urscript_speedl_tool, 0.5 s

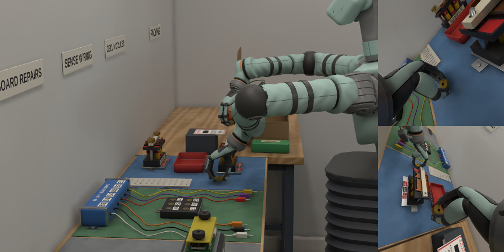R 136 450 2166, 1 100 0, -78 0 -62, 18, tips 13 24 105, 20 55 105, 5 53 105. L 85 570 1891, 0 100 0, 99 0 -13, 18, tips 13 -25 104, 20 -55 105, 5 -55 105. Base. Camera 588, 0 21 98, 100 2 0

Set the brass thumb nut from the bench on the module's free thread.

speedl(in_tool([0.049, 0.051, -0.041, 0.00, -0.02, -0.85]), a=5) # right
rq_move(247) # right
set_thumb([0.000, 0.006, -0.002]) # right
set_index([0.000, 0.000, 0.000]) # right
set_middle([0.001, -0.002, -0.002]) # right
speedl(in_tool([0.045, 0.004, -0.139, -0.01, -0.01, -0.17]), a=5) # left
rq_move(244) # left
set_thumb([0.000, 0.000, 0.000]) # left
set_index([0.000, 0.000, 0.000]) # left
set_middle([0.000, 0.000, 0.000]) # left
set_base([0.000, 0.000, 0.000])
